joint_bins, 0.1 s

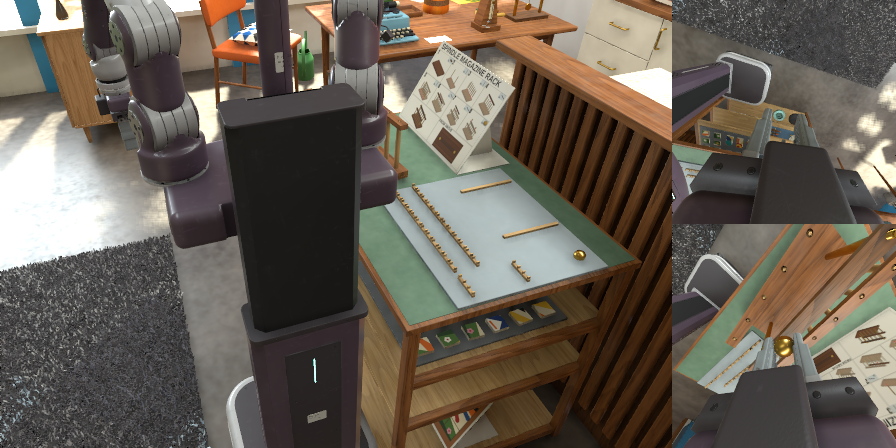R joints 22 27 24 81 0 49 -79, 467 -352 290, -2 0 -100, 84 -54 -2, 27. L joints 19 -2 29 124 0 29 77, 308 275 298, 0 0 -100, 99 12 0, 34. Torso joints 844. Base. Camera -883 188 908, 74 -26 -62, -34 -94 -1

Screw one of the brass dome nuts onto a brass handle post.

127 129 127 126 128 129 129 0 128 128 128 128 128 128 128 92 128 128 128 128
